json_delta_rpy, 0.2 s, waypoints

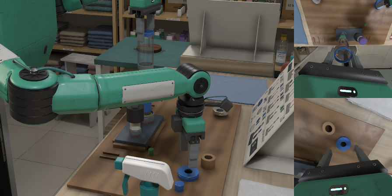R 704 -200 77, 0 1 -100, 46 -89 -1, 74. L 511 44 321, 0 0 -100, -20 -98 -1, 49. Base. Camera 859 -1105 619, -26 88 -39, 96 29 1

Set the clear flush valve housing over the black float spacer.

{"right": {"position": {"x": 3.4, "y": -2.4, "z": -19.7}, "rotation": {"roll": -0.5, "pitch": 0.0, "yaw": 0.0}}, "left": {"position": {"x": 0.2, "y": 1.7, "z": -1.9}, "rotation": {"roll": -0.1, "pitch": 0.0, "yaw": 0.0}, "grip": 0.36}, "base": {"forward": 0.2, "left": 0.0, "turn_left": 0.0}}
